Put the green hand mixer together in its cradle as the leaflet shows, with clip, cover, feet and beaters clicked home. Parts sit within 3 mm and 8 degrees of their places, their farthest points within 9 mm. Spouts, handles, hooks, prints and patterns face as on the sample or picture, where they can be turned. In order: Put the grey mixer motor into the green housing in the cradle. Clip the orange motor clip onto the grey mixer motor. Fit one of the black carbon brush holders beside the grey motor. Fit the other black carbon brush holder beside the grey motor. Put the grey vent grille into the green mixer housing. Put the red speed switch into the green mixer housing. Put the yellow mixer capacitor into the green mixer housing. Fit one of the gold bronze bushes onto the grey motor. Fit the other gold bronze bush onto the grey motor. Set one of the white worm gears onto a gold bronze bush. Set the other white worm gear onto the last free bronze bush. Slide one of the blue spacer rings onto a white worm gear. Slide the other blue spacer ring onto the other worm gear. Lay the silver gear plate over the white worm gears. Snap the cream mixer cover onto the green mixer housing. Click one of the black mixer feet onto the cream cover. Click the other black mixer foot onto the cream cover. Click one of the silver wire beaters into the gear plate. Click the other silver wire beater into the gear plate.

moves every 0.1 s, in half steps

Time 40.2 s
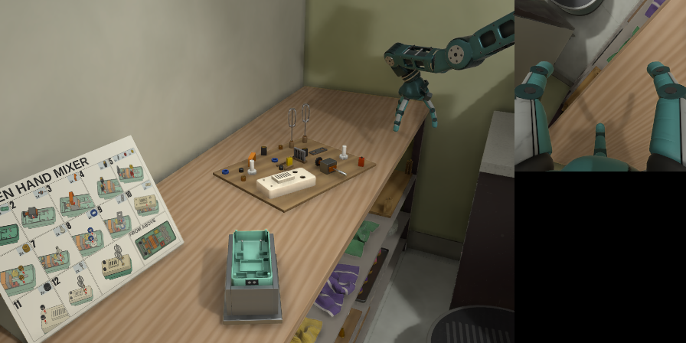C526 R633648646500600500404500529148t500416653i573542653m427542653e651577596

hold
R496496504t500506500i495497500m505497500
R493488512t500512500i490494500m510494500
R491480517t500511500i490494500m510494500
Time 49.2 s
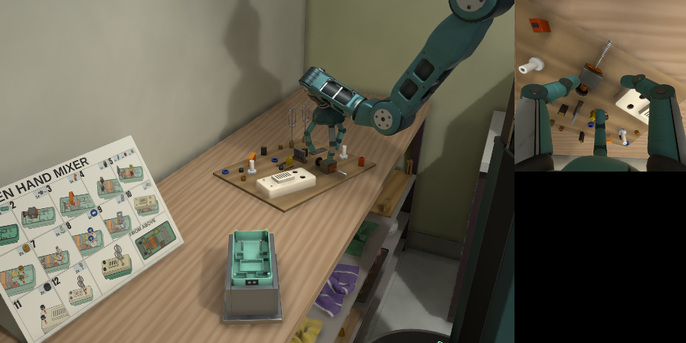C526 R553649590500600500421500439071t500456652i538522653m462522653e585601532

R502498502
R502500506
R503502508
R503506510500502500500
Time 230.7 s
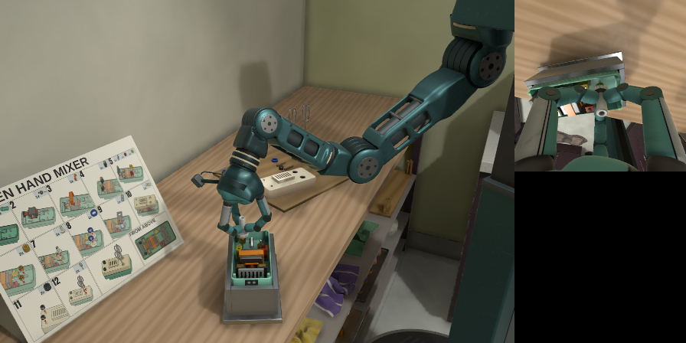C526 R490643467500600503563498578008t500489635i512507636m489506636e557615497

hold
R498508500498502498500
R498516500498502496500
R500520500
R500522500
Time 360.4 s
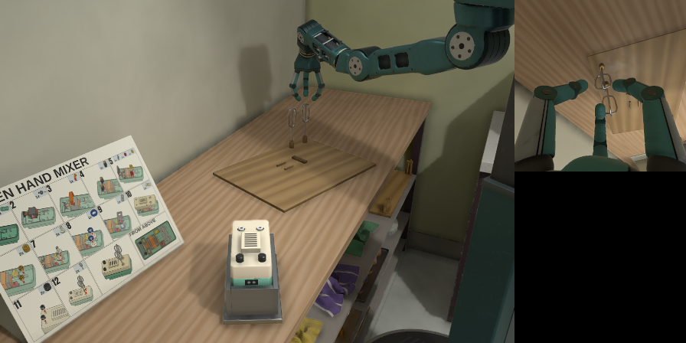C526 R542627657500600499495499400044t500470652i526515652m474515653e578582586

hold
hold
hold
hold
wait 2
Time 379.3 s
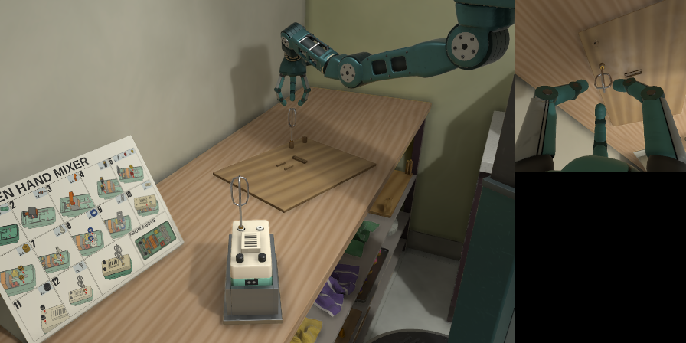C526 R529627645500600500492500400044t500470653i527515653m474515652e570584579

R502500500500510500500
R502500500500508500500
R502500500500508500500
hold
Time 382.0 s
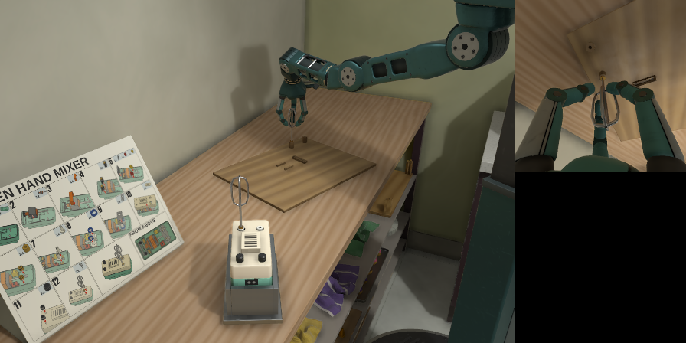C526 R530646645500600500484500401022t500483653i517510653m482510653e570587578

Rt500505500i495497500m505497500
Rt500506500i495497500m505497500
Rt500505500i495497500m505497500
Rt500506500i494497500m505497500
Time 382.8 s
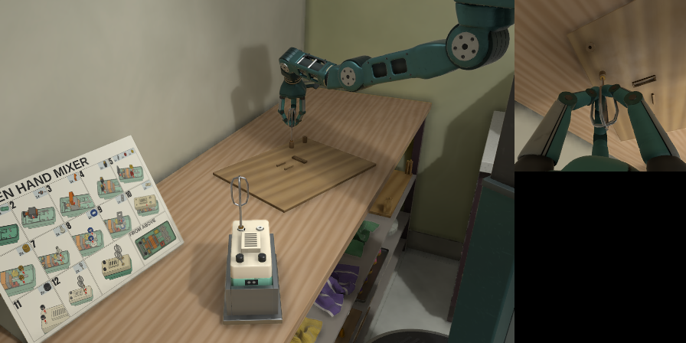C526 R530646645500600500484500401002t500494652i509505654m490506653e570587578

R500482500t500511492i482490487m517490488
R500470500t500514491i479488484m521488485
R500462500t500510493
R500464500t500509494m520489486
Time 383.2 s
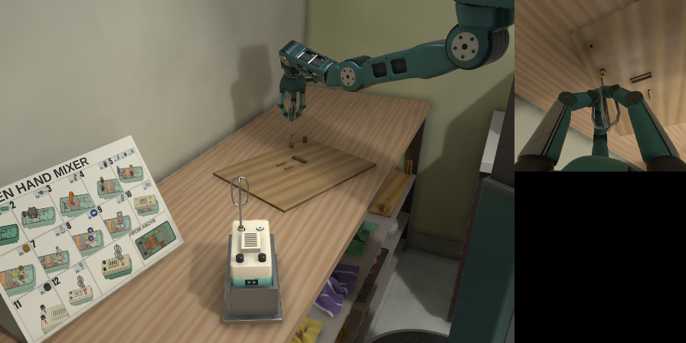C526 R529640645500600500484500401000t500498649i507504652m491505652e570587578

R500474500i480489486
R500486500t500509495
hold
hold
hold
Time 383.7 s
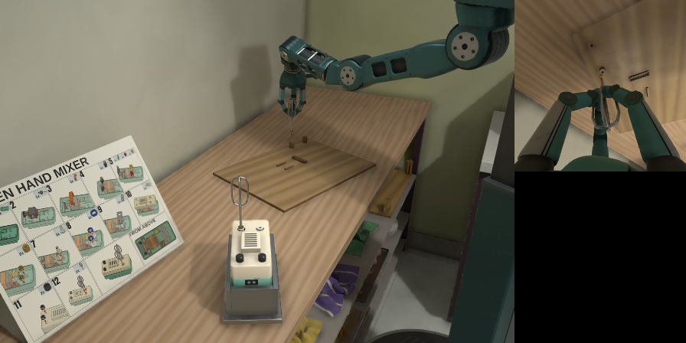C526 R529637645500600500484500401000t500498650i507504652m491505652e570586578

R500496500
R500486500e500484500
R500472500e500470500
R500458500e500458500
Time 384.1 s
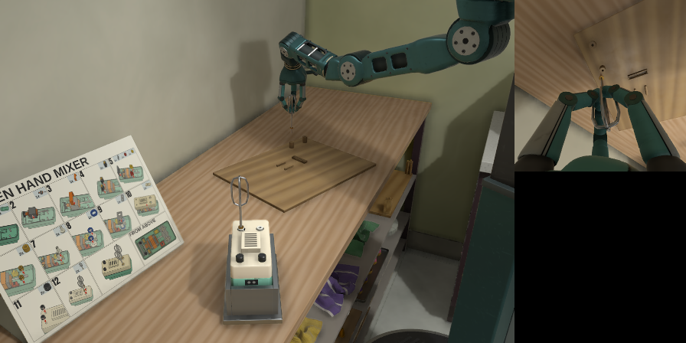C526 R529633645500600500484500401000t500498650i507504652m491505652e570583579

R502448498e500454500
R500444500e500452500
R500452500e500454500
R500456500e500454500
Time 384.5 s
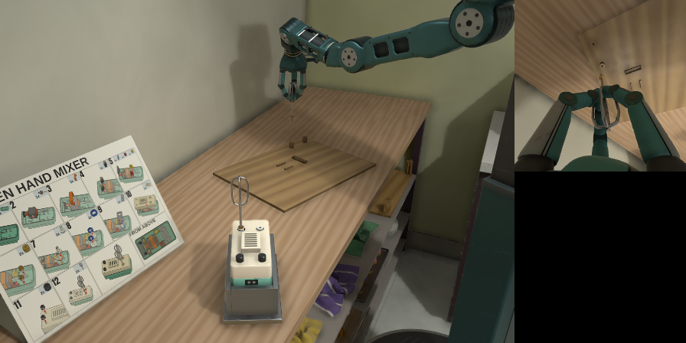C526 R529623645500600500484500401000t500498650i507504652m491505652e570573579

R500454500e500454500
R500454500i479489485m521490486e500454500
R500454500t500508495i479489485m521490486e500454500
R500454500i479490485m521490486e500454500
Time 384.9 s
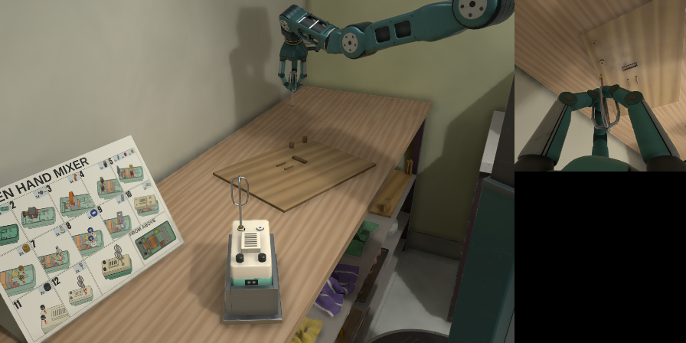C526 R529613645500600500484500401000t500498649i507504652m491505652e570564579

R500458500i479490485m521490486e500456500
R500468500i479490485m521490486e500458500
R500482500i479490485m521490486e500472500
Ri479490485m521490486
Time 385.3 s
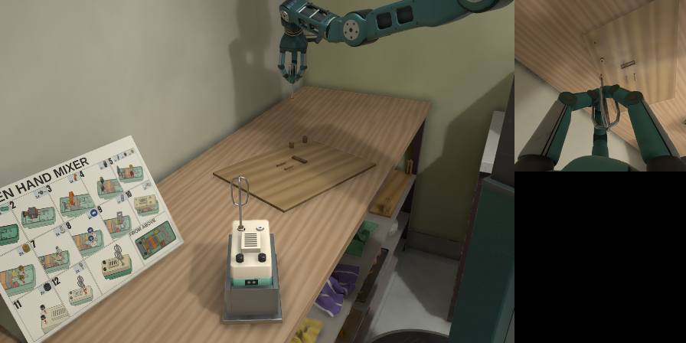C526 R529607645500600500484500401000t500498649i507504652m491505652e570555579

Ri479490485m521490486
R500500500i479490485m521490486
Ri479490485m521490486
Ri479490485m521490486
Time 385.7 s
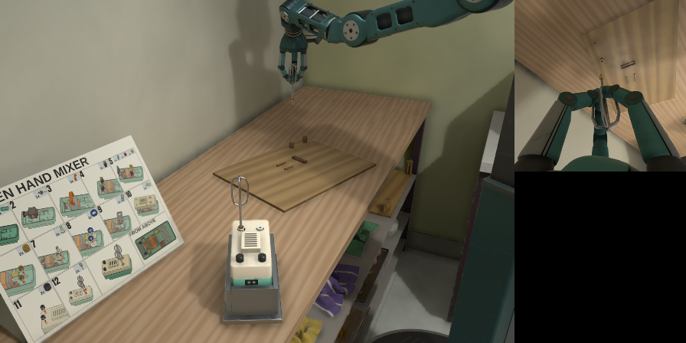C526 R529607645500600500484500401000t500498649i507504652m491505652e570556578

R500492500i479490485m521490486
R500486500i479490485m521490485
R498480496i479490485m521490485
R493478490i479490485m521490485
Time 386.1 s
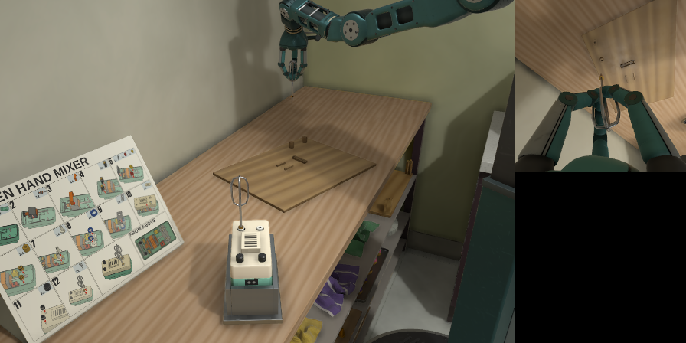C526 R529605645500600500484500401000t500498649i507504652m491505652e570555578

R478478465500496500500i479490485m521490486
R458482433500490498500i478490485m521490486
R446488405500484498500i478490485m521491486
R447490395500484498500i478490485m522491486
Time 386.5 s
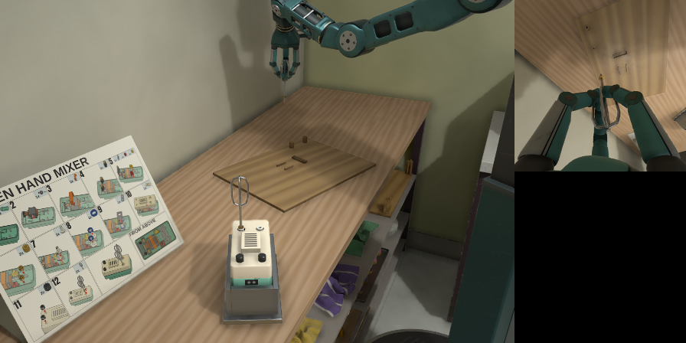C526 R521601630500600500492500400000t500498649i507504652m491505652e566561572

R457494393500486498500i478490485m522491486
R463494392498486500500i478490485m522491486
R469496392498484500500i478490485m522491486
R471496392498484500500t500507496i478491485m522491486
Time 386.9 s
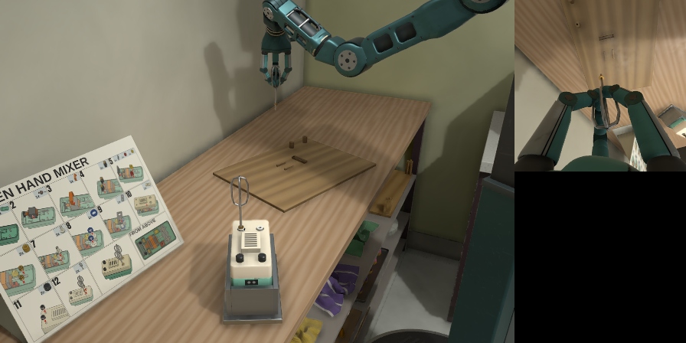C526 R513600608500600501502501400000t500498649i507504652m491505652e563570559

R473498390498484498500i478491485m522491486
R475498389496484498500i478491485m522491486
R475498387496484500500i478491485m522491486
R477498389498484500500i478491485m522491486
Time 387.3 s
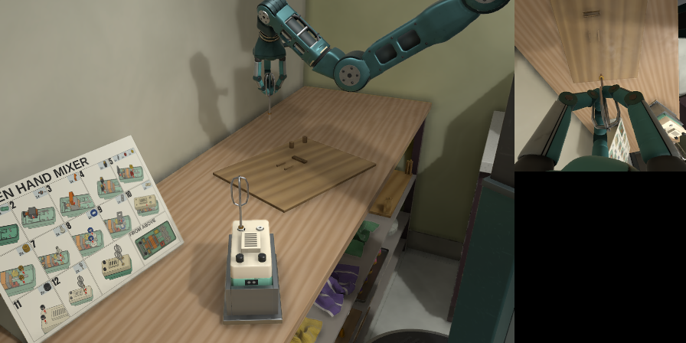C526 R508600584500600499514499401000t500498650i507504652m491505652e561577547

R479500389498482500500i478491485m522491485
R477500389498482500500i478491485m522491485
R479502389498482500500i478491485m522491485
R481502389498482500500i478491485m522491485
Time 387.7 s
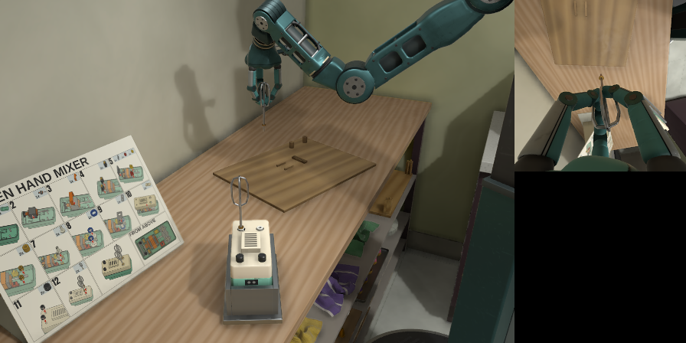C526 R503600561501600499527499404000t500498650i507504652m491505652e560580534

R483504389498482498500i478491485m522491485
R485504389498482498500i478491485m522491485
R487504387498482500500i478491485m522491485
R489504386498482500500i478491485m522491485
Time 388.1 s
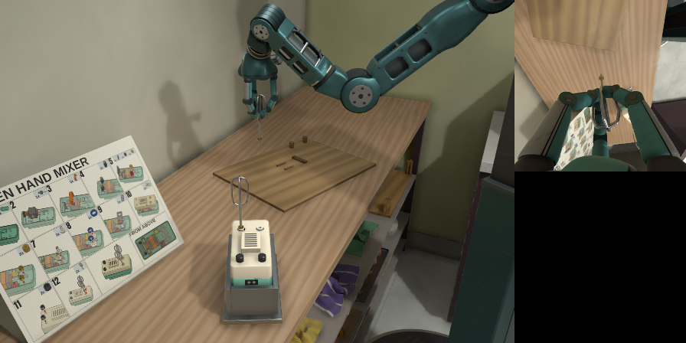C526 R500601538501600498539498408000t500498650i507504652m491505652e560582522

R489506386498482500500i478491485m522491485
R491508386498482500500i478491485m523491485
R491508386498482500500i477491484m523492485
R493508388498482500500i477491484m523492485
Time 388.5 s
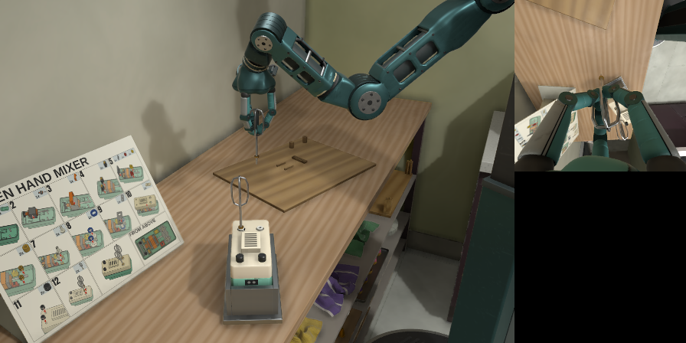C526 R498603514502600498551497414000t500498650i507504652m491505652e560582510

R493508388498482500500i477491484m523492485
R495510386498482500500i477491484m523492485
R497512386498482500500i477491484m523492485
R501514388498482500500i477491484m523492485
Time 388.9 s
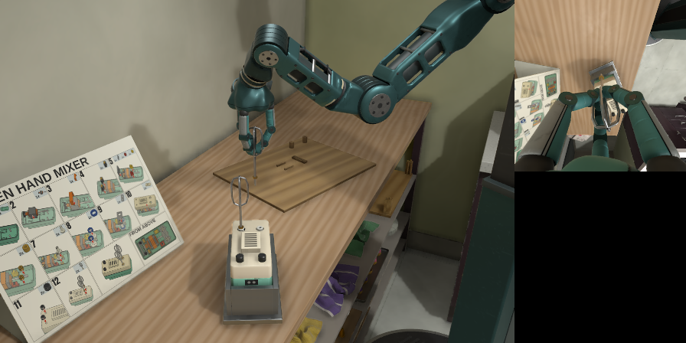C526 R497605490502600497561496421000t500498650i507504652m491505652e561579498

R505514389498484500500i477491484m523492485
R509516389496484500500i477491484m523492484
R510524413498488500500i477491484m523492484
R507530451498492502500t500506496i477491484m523492484
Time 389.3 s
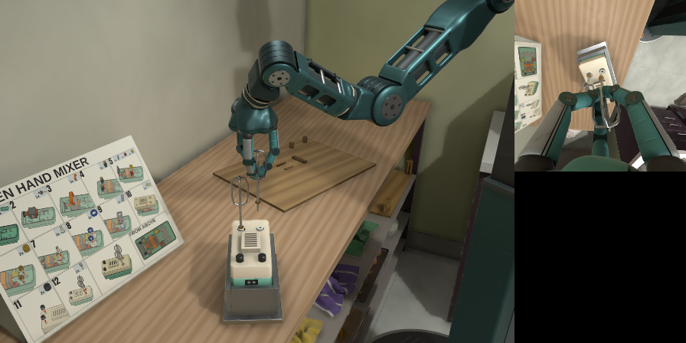C526 R499609471503600497569496427000t500498650i507504652m491505652e563577488

R503532484i477491484m523492485
R502532498i477491484m523492485
R502522502t500506497i477491484m523492485
Ri477491484m523492485
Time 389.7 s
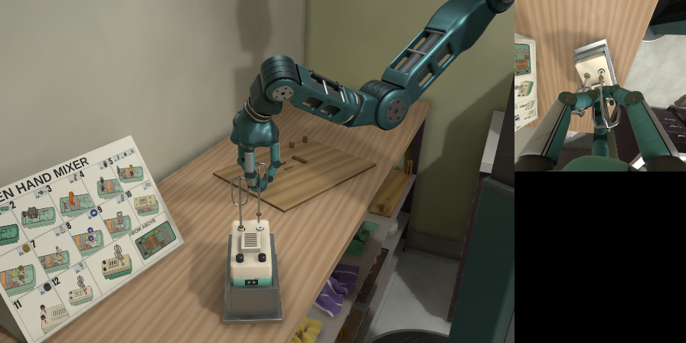C526 R499615469502600496570496428000t500498650i507504652m491505652e565579488

Ri477491484m523492485
Ri477491484m523492485
R500500500i477491484m523492485
Ri477491484m523492485
Ri477492484m523492485
R500506502500498498500i477492484m523492485
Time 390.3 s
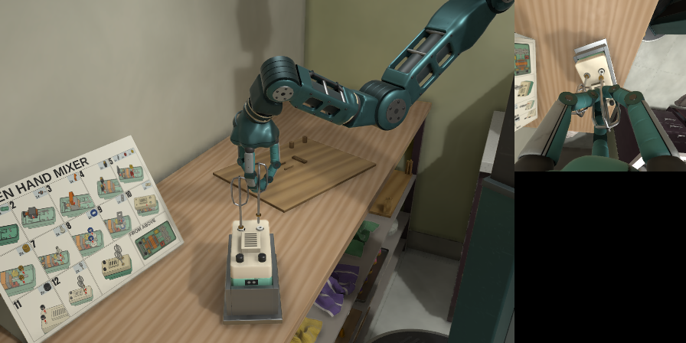C526 R499615469502600496570496428000t500498650i507504652m491505652e565579488

R502514502500496496500i477492484m523492485
R502520500i477492484m523492485
R500520500i477492484m523492485
R500512500i477492484m523492485
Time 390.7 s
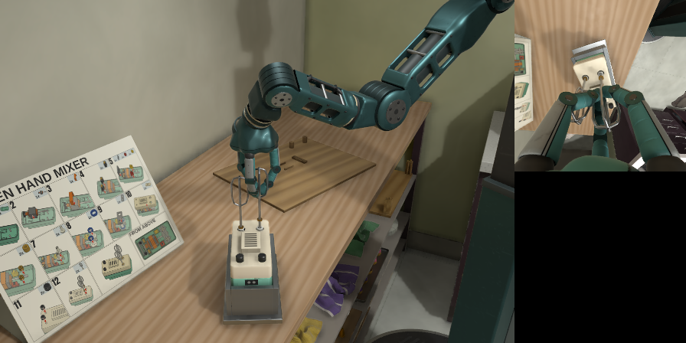C526 R499618469504600496571494430000t500498650i507504652m491505652e565580488

Ri477492484m523492485
Ri477492484m523492484
Ri477492484m524492484
R500502500t500505497i477492484m524492484
R500512500i477492484m523493485
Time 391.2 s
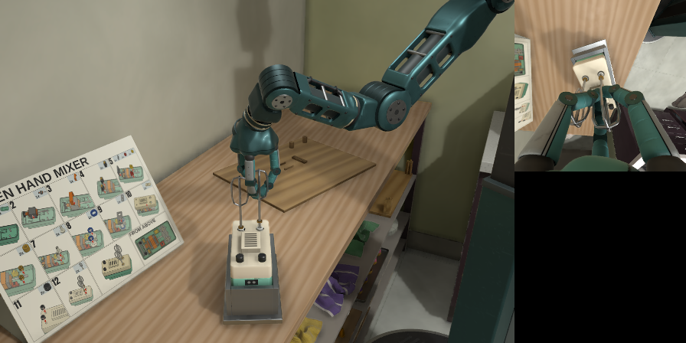C526 R499619469504600496571494430000t500498650i507504652m491505652e565580488

R500522500i477492484m523493485
R502532500i477492484m523493485
R500538500i477492484m523493485
R502540502i477492485m523493485
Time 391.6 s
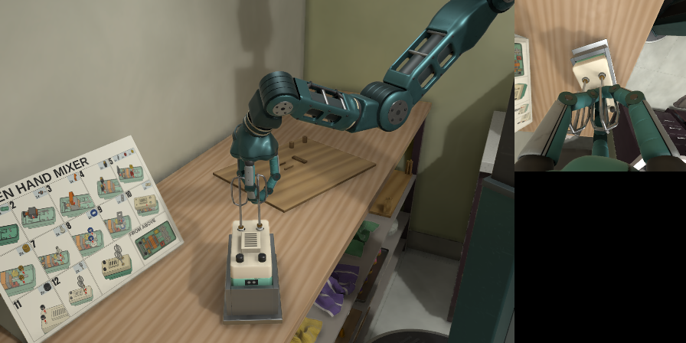C526 R499622469503600495571495430000t500498650i507504651m492505651e566580489

R504546502t500510494i480489487m519489488
hold
R502538500
hold
hold
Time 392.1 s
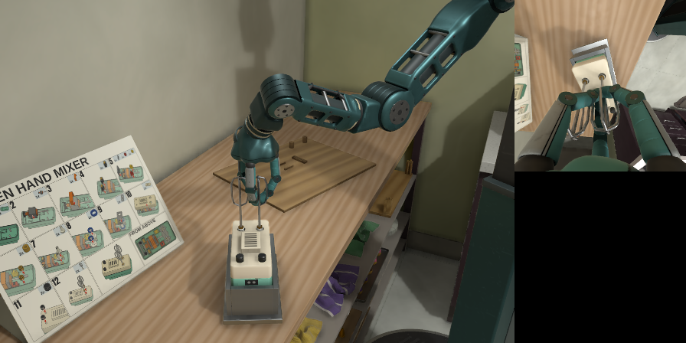C526 R499623469502600495571495430000t500498650i507504651m492505651e566581489

R502528502
R502518502
R500508500
R500498500t500508495i485491491m514492491
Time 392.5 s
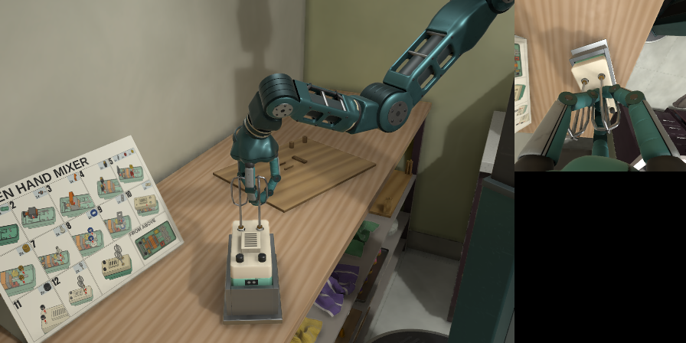C526 R499623469504600495571494430000t500498650i507504651m492505651e566581489

Rt500503498i495497497m505497497
R502498502t500499500i500500499m499500500
Rt500498500i501501500
Rt500498500i501501499m499501499
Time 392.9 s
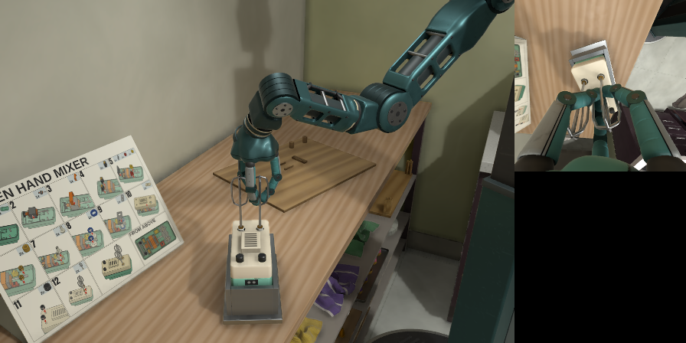C526 R499623469504600496571494430000t500496650i509505652m490506652e566581489

Rt500497500i502501499m498501499
Rt500492501i505503500m495503500
Rt500485502i511507501m488507501
Rt500480502i516509501m485509501
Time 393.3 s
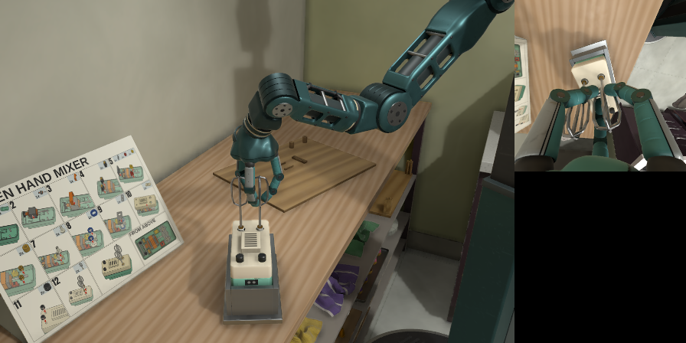C526 R499623469504600496571494430019t500485651i516509652m483510652e566581489

Rt500482502m487508501
Rm493504501
Rm498501500
Rt500498500
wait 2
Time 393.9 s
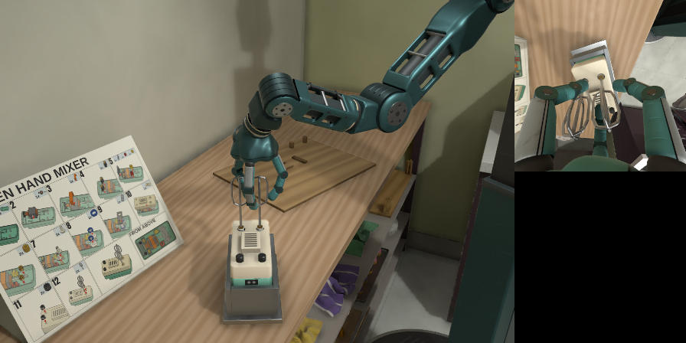C526 R499623469504600496571494430044t500470653i526515652m474515652e566581489

hold
R500486500
R498468500
R498444500
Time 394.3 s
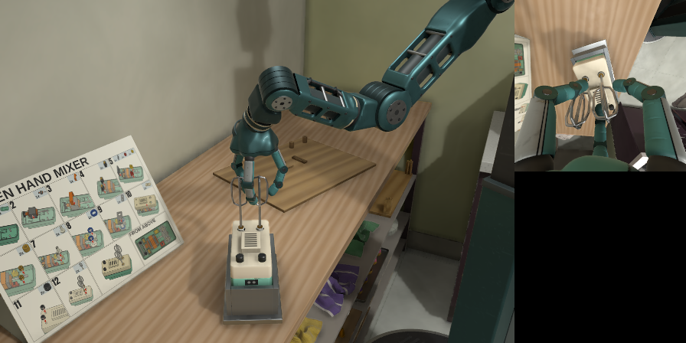C526 R499620469504600496571494430044t500470653i527515652m474515652e565580488

R500430500
R506426502500498504500
R510430505501496508500t500497500i502501500m497502500
R515436509501496510500t500491500i507504500m492504500
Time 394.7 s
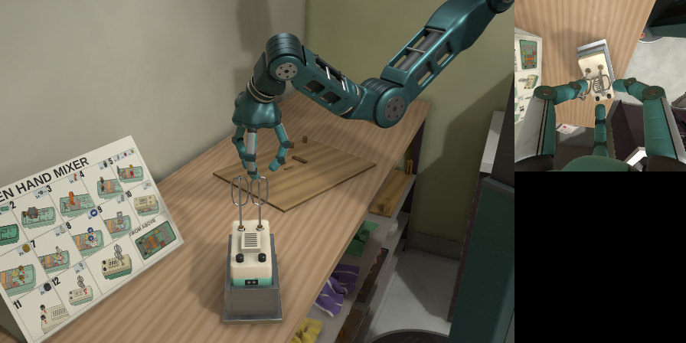C526 R500603470500600496572497431047t500468653i527516652m473516652e564578487

R517438511503494512500t500486500i512507500m488507500
R517438511503494514500t500485500i513508500m487508500
R517438513503494514500
R515442513503494512500
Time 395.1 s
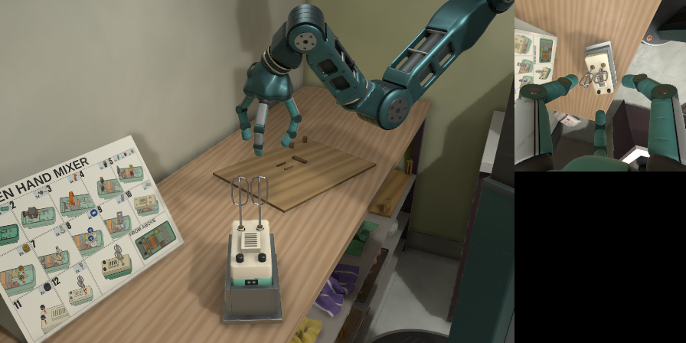C526 R503590472490599497575506434077t500453653i540523652m459523652e565578486

R515452509503494510500
R508474505
R504496502500498502500
R500508502
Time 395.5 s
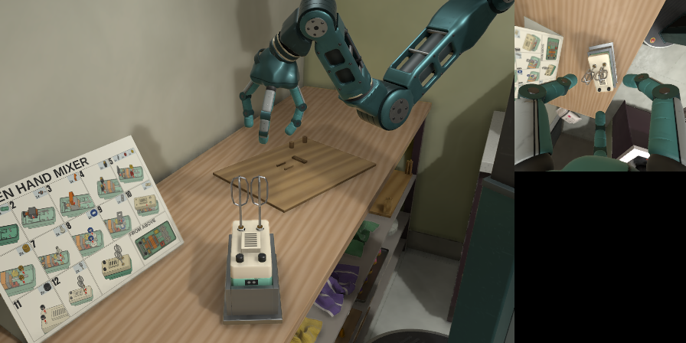C526 R505586473486599498576509436079t500452653i541524652m458524652e565578486

R500510500
hold
R500502500
hold
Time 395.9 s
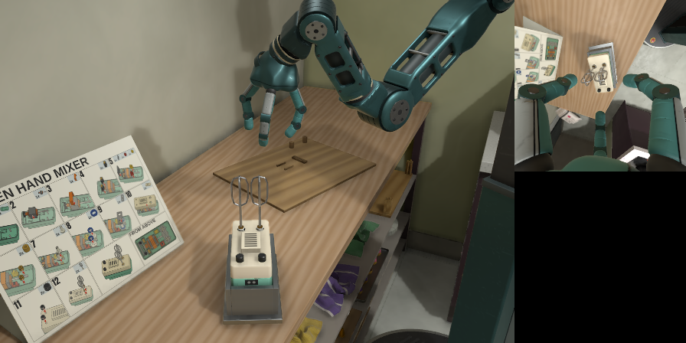C526 R505587473486599498576509436079t500452653i541524652m458524652e566579486

hold
hold
hold
hold
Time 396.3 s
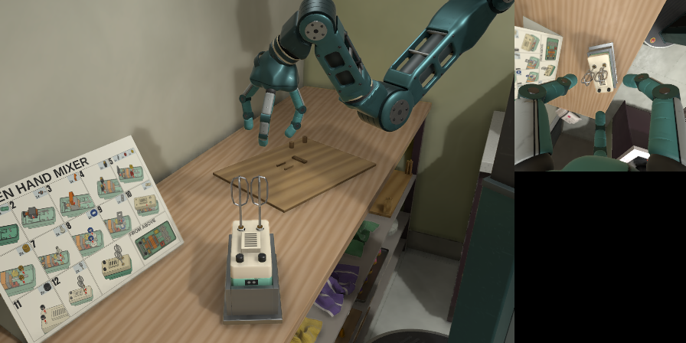C526 R505587473486599498576509436079t500452653i541524652m458524652e566579486

hold
hold
hold
hold
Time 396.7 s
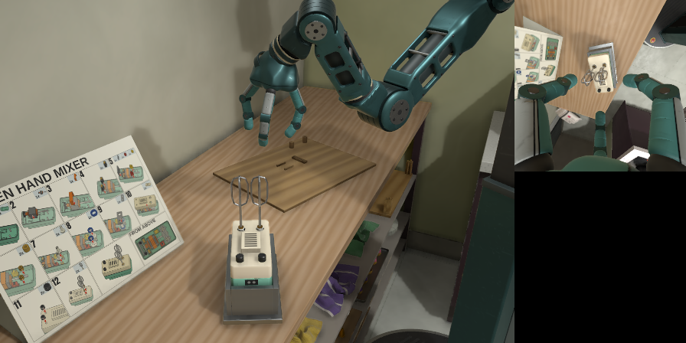C526 R505587473486599498576509436079t500452653i541524652m458524652e566579486

done
